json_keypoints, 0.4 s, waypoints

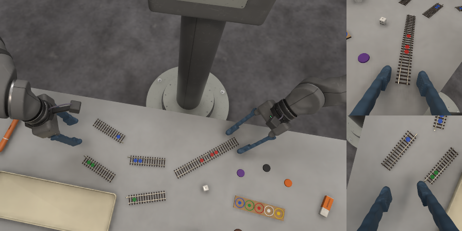R 434 -339 84, 3 17 -99, 90 43 10, 52. L 374 161 21, 44 -58 -68, -80 -60 0, 52. Camera 561 -25 838, -28 -3 -96, -15 99 1
{"right": {"points": [430.4, -358.9, 202.1, 401.4, -354.3, 80.3, 465.7, -323.2, 87.3]}, "left": {"points": [321.0, 230.2, 103.0, 345.4, 138.9, 20.8, 402.5, 182.2, 21.0]}}

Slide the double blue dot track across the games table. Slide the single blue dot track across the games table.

{"right": {"points": [434.1, -304.2, 237.2, 382.9, -312.8, 123.3, 424.0, -254.0, 122.9]}, "left": {"points": [321.2, 230.3, 103.2, 345.4, 139.0, 21.0, 402.6, 182.2, 21.0]}}
